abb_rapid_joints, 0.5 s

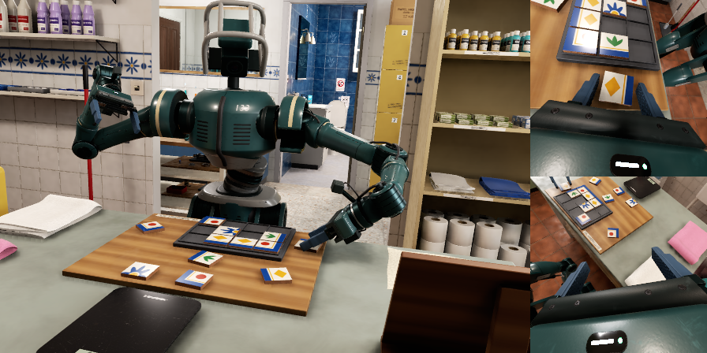R joints 10 64 44 144 -71 92 -11, 302 -255 251, 57 54 -62, 80 -52 29, 110. L joints 55 67 -60 76 -49 89 -96, 442 334 31, -11 -79 -60, -99 14 0, 65. Torso joints 341. Base. Camera 1425 441 413, -95 -22 -23, -23 97 5
T_ROB_R: MoveAbsJ [9.9,63.9,44.4,143.8,-70.7,91.8,-10.6], vmax, fine, tool0;
T_ROB_R: g_MoveTo 110.0;
T_ROB_L: MoveAbsJ [55.3,67.3,-59.9,75.7,-48.6,88.8,-95.8], vmax, fine, tool0;
T_ROB_L: g_MoveTo 65.2;
Set_torso [341.4];
Set_base [0.0,0.0,0.0];

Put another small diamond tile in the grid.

T_ROB_R: MoveAbsJ [9.9,63.8,44.4,143.8,-70.7,91.9,-10.6], vmax, fine, tool0;
T_ROB_L: MoveAbsJ [55.9,67.7,-59.6,76.3,-48.4,89.3,-94.9], vmax, fine, tool0;
T_ROB_L: g_MoveTo 46.9;
